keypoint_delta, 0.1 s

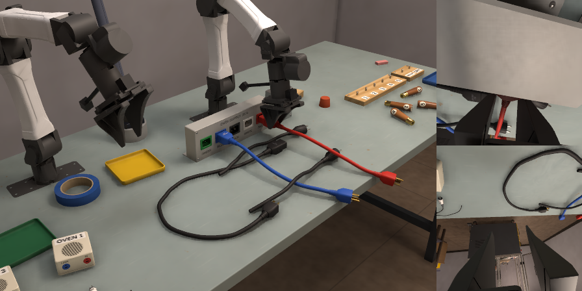R -210 503 934, 50 81 -30, 51 1 86, 52. L 147 666 1301, 13 98 -15, 73 1 68, 33. Camera 713, -1 49 87, 100 3 0

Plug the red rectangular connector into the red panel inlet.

R500500500 L498499502498499496505499502
